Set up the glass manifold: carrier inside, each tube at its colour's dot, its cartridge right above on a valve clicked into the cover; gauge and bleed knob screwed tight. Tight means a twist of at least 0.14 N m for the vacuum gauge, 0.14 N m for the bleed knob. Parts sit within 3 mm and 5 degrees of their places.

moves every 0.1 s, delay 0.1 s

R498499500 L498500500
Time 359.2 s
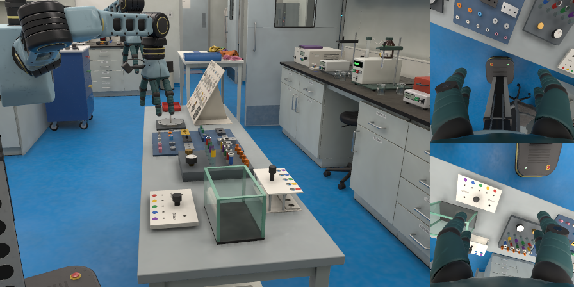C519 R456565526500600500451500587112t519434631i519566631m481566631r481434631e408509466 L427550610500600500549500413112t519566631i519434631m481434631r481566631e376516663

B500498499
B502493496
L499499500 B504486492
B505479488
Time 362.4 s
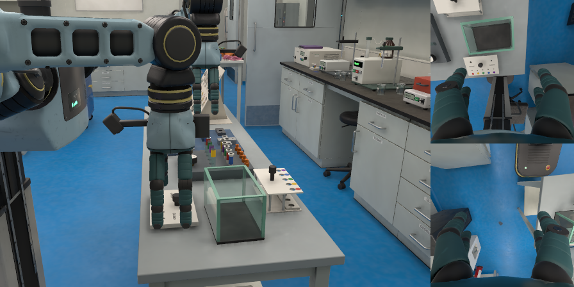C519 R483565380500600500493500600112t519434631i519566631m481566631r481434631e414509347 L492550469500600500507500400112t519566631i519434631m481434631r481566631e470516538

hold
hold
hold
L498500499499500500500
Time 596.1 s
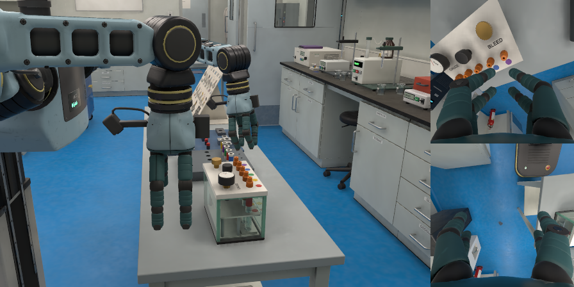C519 R483565380500600500493500600112t519434631i519566631m481566631r481434631e414509347 L519585503516598490529505596021t519518631i519481631m481482631r481519631e460526567

L494518587499466507500e467507538
L493519588499465507500e466507534
L492518587500464507500e469506528
L492519587500464507500
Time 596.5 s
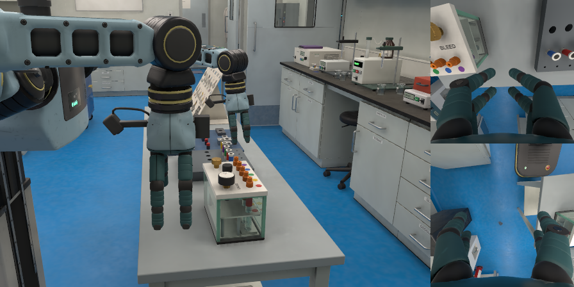C519 R483565380500600500493500600112t519434631i519566631m481566631r481434631e414509347 L517590532511599492492508599021t519518631i519481631m481482631r481519631e449529581

L491519587501464506500
L491518587501464506500
L490518586502465505500
L490518585502467505500
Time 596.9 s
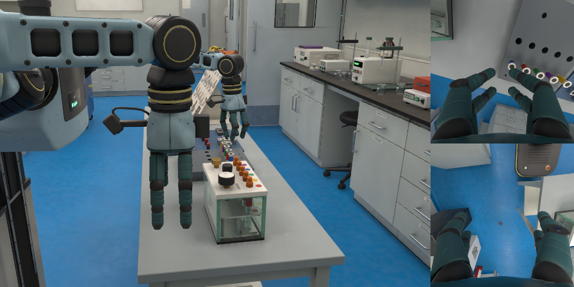C519 R483565380500600500493500600112t519434631i519566631m481566631r481434631e414509347 L513597560506600495452507588021t519518631i519481631m481482631r481519631e439531588

L490517582502470504500e490504506
L491516577502474503500e495503503
L492515566502480502500e498504501
L493515553502485501500e503503499
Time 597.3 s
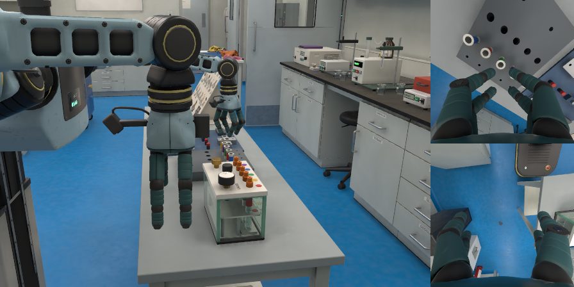C519 R483565380500600500493500600112t519434631i519566631m481566631r481434631e414509346 L510603588502600498424503565021t519518631i519481631m481482631r481519631e434533591

L495514538502490501500e504506498
Re501501500 L497512525502494500500e505504497
L498510514502496500500
L499507507
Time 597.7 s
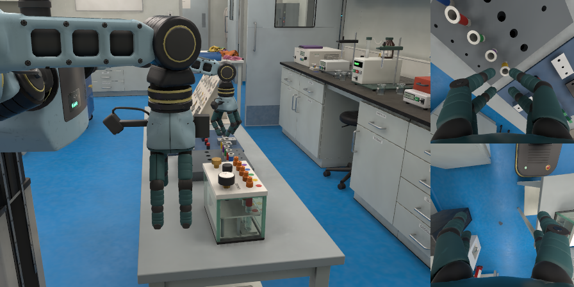C519 R483565380500600500493500600112t519434631i519566631m481566631r481434631e414510347 L508608603500600499416501554021t519518631i519481631m481482631r481519631e434534591

L499505503
L499502501500499500500
L499501500
hold
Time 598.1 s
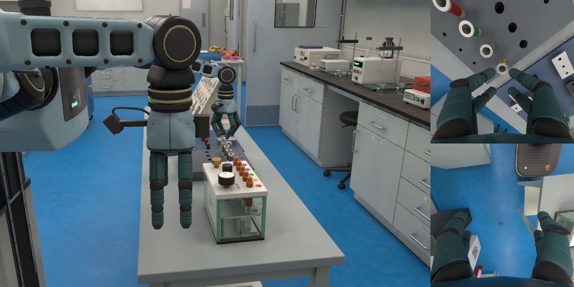C519 R483565380500600500493500600112t519434631i519566631m481566631r481434631e414509347 L508610605500600500414500552021t519518631i519481631m481482631r481519631e435535590

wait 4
L499499499
hold
hold
hold
Lt500503500i500498500m500497500r500502500
hold
Lr500502500
hold
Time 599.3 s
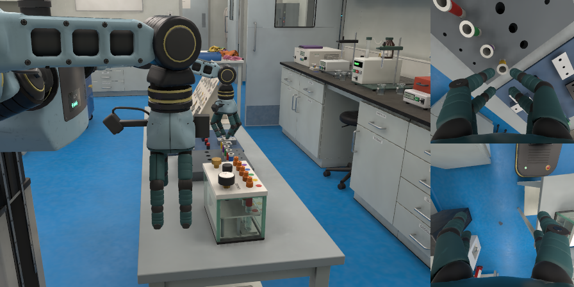C519 R483565380500600500493500600112t519434631i519566631m481566631r481434631e414509347 L508610605500600500414500551025t519521631i519480631m481480631r481520631e435535590

L499502499
L499506499
L499511499
L499513500
L499513500
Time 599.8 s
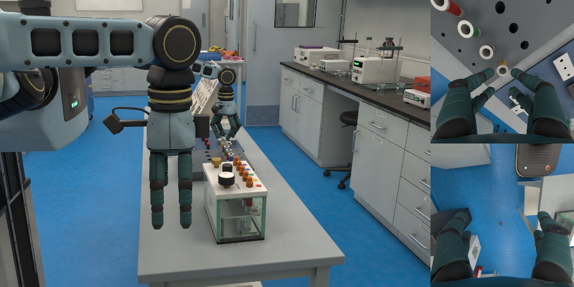C519 R483565380500600500493500600112t519434631i519566631m481566631r481434631e414509347 L508611604500600500414500551025t519521631i519479631m481479631r481521631e435536590

L499510500
L499506499
hold
hold
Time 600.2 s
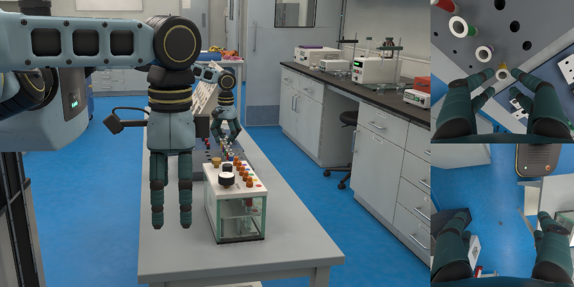C519 R483565380500600500493500600112t519434631i519566631m481566631r481434631e414509347 L508616604500600500414500551025t519521631i519479631m481479631r481521631e436537589

hold
Lt500495500i500505500m500504500r500495500
hold
Lt500495500r500495500
Lt500495500i500505500m500504500r500495500
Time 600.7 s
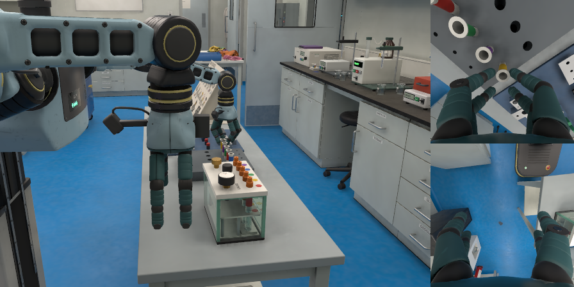C519 R483565380500600500493500600112t519434631i519566631m481566631r481434631e414509347 L508616604500600500414500551019t519518631i519482631m481482631r481518631e436537589

Lt500496500i500504500m500504500r500496500
Lt500497500r500497500
L499498500i500502499m500500501r500498499
L499492500t500495498i500507498m500504499r500494498
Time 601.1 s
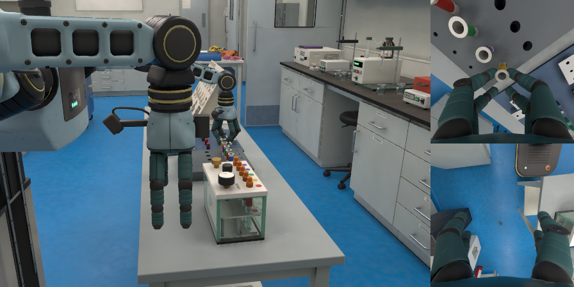C519 R483565380500600500493500600112t519434631i519566631m481566631r481434631e414509347 L508616604500600500414500551012t519514632i519485631m481486631r481513631e436537589

L499483500t500493497i500511496m500508497r500491496
L499469500500501500500
L499455497500502500500t500493498i500511496m500506498r500494498
L500442488500505500500
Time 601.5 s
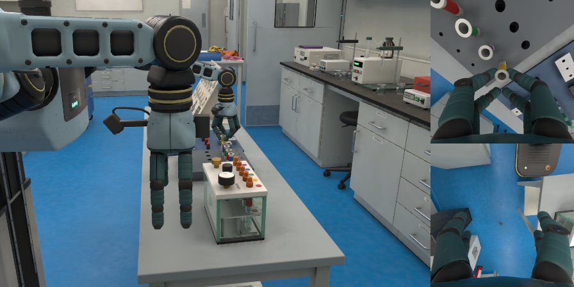C519 R483565380500600500493500600112t519434631i519566631m481566631r481434631e414509347 L508611604500600500414500552010t519512631i519486631m481491629r481506628e435536590

L502434475500508500500
L504437457500512500500i500510496m500502499r500498499e499480500
L505445441500515501500t500495498i500508497m500500499r500499500
L506457427500517501500t500496498i500506498m500499500r500501500
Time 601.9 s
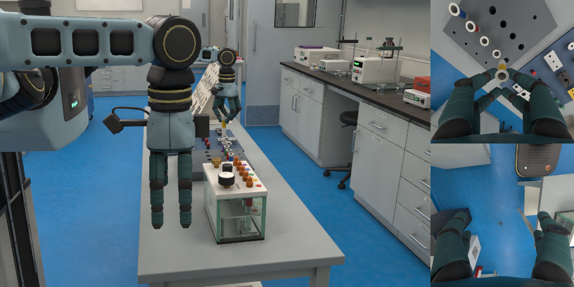C519 R483565380500600500493500600112t519434631i519566631m481566631r481434631e414509347 L509592598501600500419501558009t519512631i519487631m481492629r481505628e432530592

L507468419500519501500t500497499i500505498m500498501r500502501
L507477414500520501500
L507484412499521501500t500495498i500509497m500502499r500499499e530491480
L507490410499522501500t500494498r500498499e534491475
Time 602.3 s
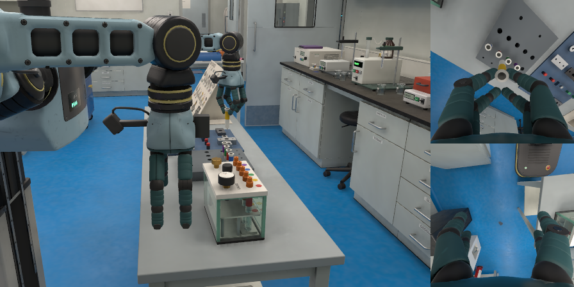C519 R483565380500600500493500600112t519434631i519566631m481566631r481434631e414509347 L512580576500600501430500572010t519513631i519486631m481490629r481506629e437526589

L507493410499522500500m500503499e537491470
L507494409499523500500i500510496m500503499r500497499
L506495409499523500500t500494498
L506495409499522500500i500509497r500498500
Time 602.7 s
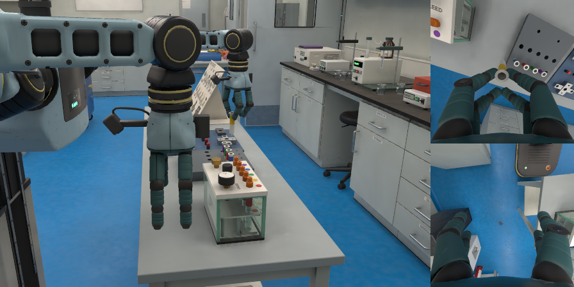C519 R483565380500600500493500600112t519434631i519566631m481566631r481434631e414509347 L516576544500600501453499588009t519512631i519487631m481492629r481506628e449523581

L506495409499521500500m500501500r500499500e538494447
L506495409499520500500t500495498i500508497
L505495410499520500500i500507497m500500501r500500499
L504495414499517499500t500496499i500506498m500499500r500501500
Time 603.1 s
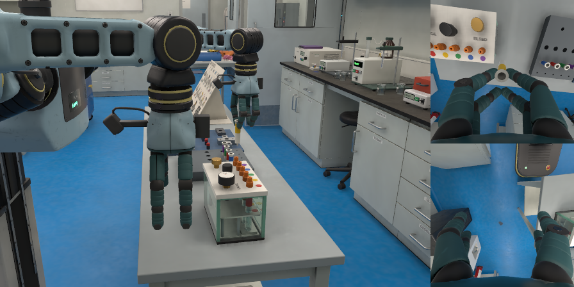C519 R483565380500600500493500600112t519434631i519566631m481566631r481434631e414509347 L519575514500600501475499597009t519512631i519486631m481491629r481505629e462522564

L504496420499515499500t500497499
L503499434499511499500m500499500r500501501
L502502447499508499500e508500452
L500505464499506499500t500496499i500507498m500501500
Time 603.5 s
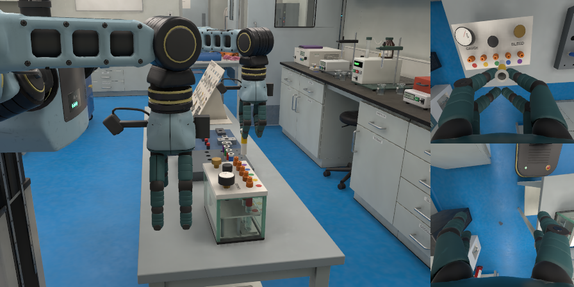C519 R483565379500600500493500600112t519434631i519566631m481566631r481434631e414509347 L521573487499600501493499600010t519512631i519486631m481490629r481506629e470522543

L500506476r500499500
L500507487
L499506493499501500500i500506498m500499500r500501500
L499504498t500497499i500505499m500498501
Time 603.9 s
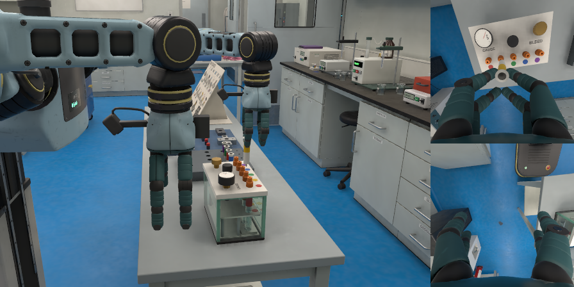C519 R483565380500600500493500600112t519434631i519566631m481566631r481434631e414509347 L522575477500600501498499600010t519513631i519486631m481491629r481506629e471522534

Li500504499m500497501r500503501
Lt500498499m500497501
Li500503499
Lr500502501
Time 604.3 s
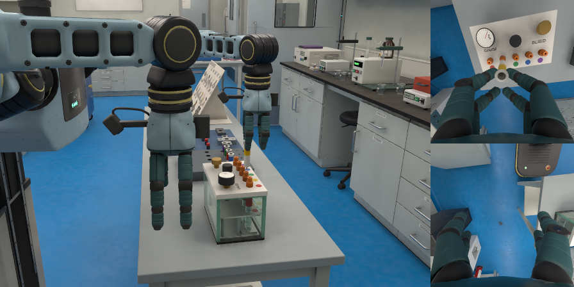C519 R483565380500600500493500600112t519434631i519566631m481566631r481434631e414509347 L522576476500600500499500600010t519513631i519486632m481489630r481509630e471523534

Lr500501500
Lt500497499i500506498m500501500r500499500
Lm500502499r500498499
Lt500496499i500507497r500497499
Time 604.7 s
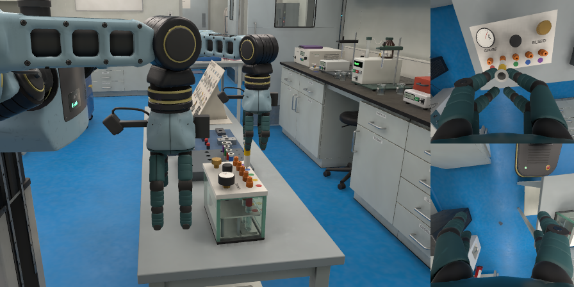C519 R483565380500600500493500600112t519434631i519566631m481566631r481434631e414509347 L522576476500600500499500600011t519513631i519486632m481488630r481510630e471523534

Lr500498499
L498500502i500506498
Li500505498r500501500
Lt500497498m500499500
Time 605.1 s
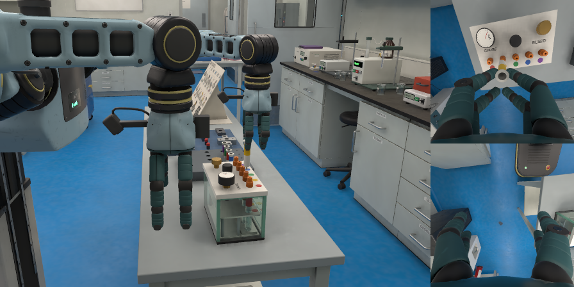C519 R483565380500600500493500600112t519434631i519566631m481566631r481434631e414509347 L522576476500600500499500600010t519513632i519487631m481489630r481507630e471523534

L499499502t500497499i500504499
hold
Lt500494498i500509496m500504499r500496498
Lt500493497i500512495m500506498r500494497
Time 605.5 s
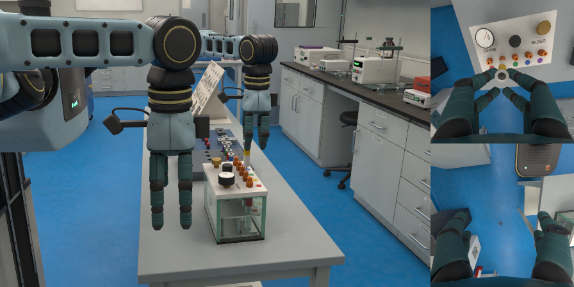C519 R483565380500600500493500600112t519434631i519566631m481566631r481434631e414509347 L522577476500600500499500600010t519513631i519486631m481488630r481508630e471523534

L499500501t500494498i500511496r500495499
L498502501i500509496m500502499r500498499
L498503501i500509497r500499500
L498503501t500495498i500508497m500501500
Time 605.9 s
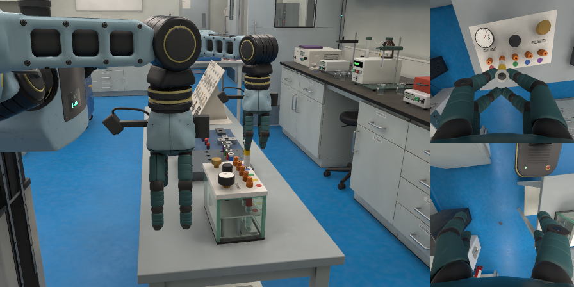C519 R483565380500600500493500600112t519434631i519566631m481566631r481434631e414509347 L522577476500600500499500600009t519512631i519487631m481492629r481505629e471523534

Li500507497m500499500r500501500
Lt500496499i500507498
Li500506498r500501501
Li500508497m500501500r500499500
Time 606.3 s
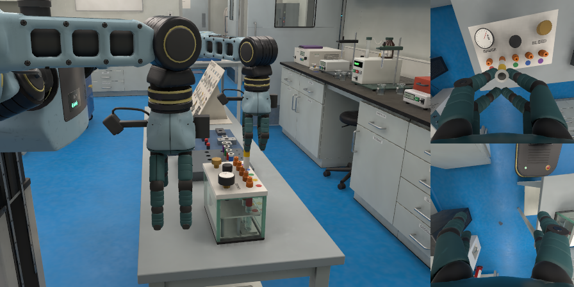C519 R483565380500600500493500600112t519434631i519566631m481566631r481434631e414509347 L522578476500600500499500600010t519512631i519486631m481491629r481506629e471523534

Lr500499500
Li500507498m500500501r500501500
Lt500497499i500505499m500498501
Li500504499m500497501r500503501
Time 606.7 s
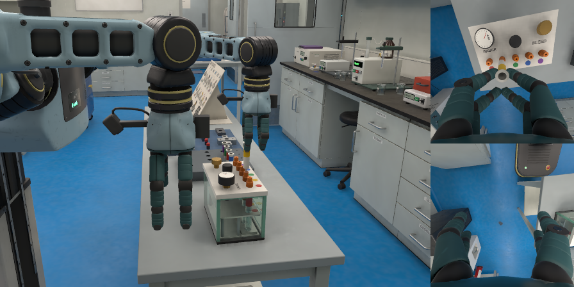C519 R483565380500600500493500600112t519434631i519566631m481566631r481434631e414509347 L522578476500600500499500600010t519513632i519487631m481491629r481506629e471523534

Lt500498499
Li500504499m500498501
Li500503499m500498501r500502501
L499501502i500504498m500499500r500501500
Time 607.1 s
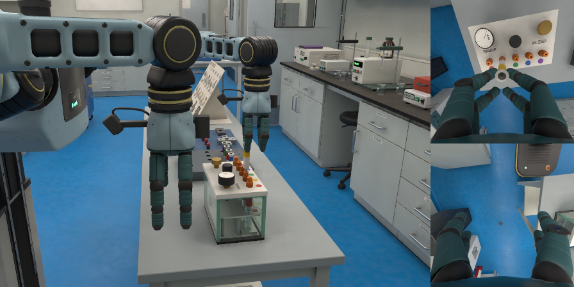C519 R483565380500600500493500600112t519434631i519566631m481566631r481434631e414509347 L522578476500600500499500600010t519513631i519486631m481488630r481509630e471523534

L499502502t500497499i500506498m500501499r500499500
L499503502m500502499
L499503502t500495498i500508497m500504498r500496498
L499504501
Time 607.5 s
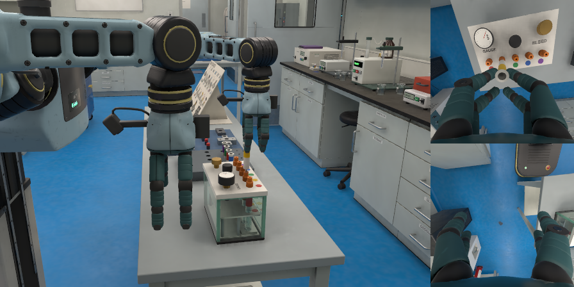C519 R483565380500600500493500600112t519434631i519566631m481566631r481434631e414509347 L522578477500600500499500600010t519513631i519486631m481488630r481509630e471524534

L499505501m500502499
L499505501i500508497m500502500
L499505501t500494498i500510496m500503499r500497499
Li500511496
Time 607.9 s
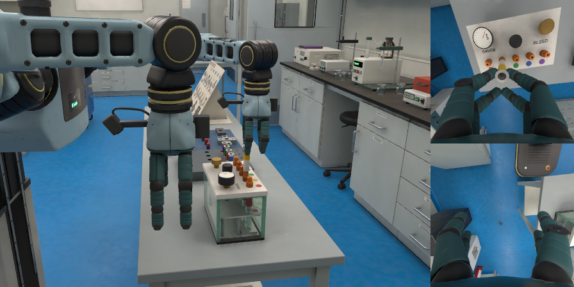C519 R483565380500600500493500600112t519434631i519566631m481566631r481434631e414509347 L522580477500600500499500600009t519512631i519487631m481491629r481506628e471524534

Li500510496
hold
Li500509497m500501500r500499500
hold
Lt500495498i500508497
Lm500501500r500499500
Li500507498m500500499r500500499
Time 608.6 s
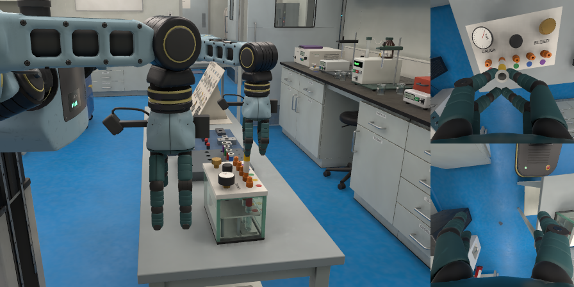C519 R483565380500600500493500600112t519434631i519566631m481566631r481434631e414509347 L522581476500600500499500600009t519512631i519487631m481491629r481506629e471525534

Lt500498500i500504499m500500499r500500499
Lt500500501i500501500m500501500r500499500
Lt500502500i500498500m500498501r500502501
Lt500504500i500496500m500496501r500504501
Lt500508499i500492500m500491501r500511501
Lm500491501r500512501
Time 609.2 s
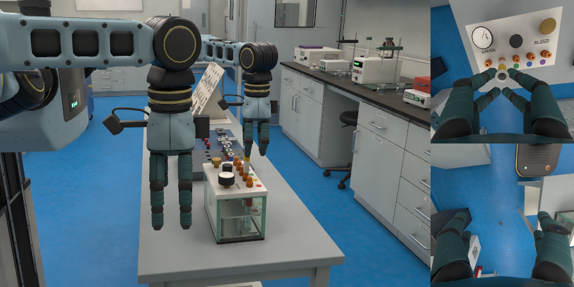C519 R483565380500600500493500600112t519434631i519566631m481566631r481434631e414509347 L522581476500600500499500600016t519516632i519484631m481489629r481508629e471525534

Li500496500m500493501r500510501
Lt500501500m500495501r500506501
L498496501
L498489501
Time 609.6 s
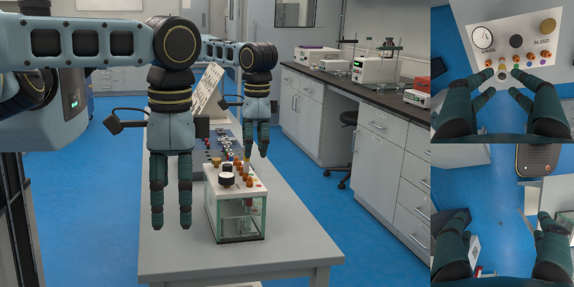C519 R483565380500600500493500600112t519434631i519566631m481566631r481434631e414509347 L522581476500600500499500600026t519521631i519479631m481480631r481519631e471525534

L499478502r500501500
L499466503
L498463511500498500500
L497468523500496500500e496484517
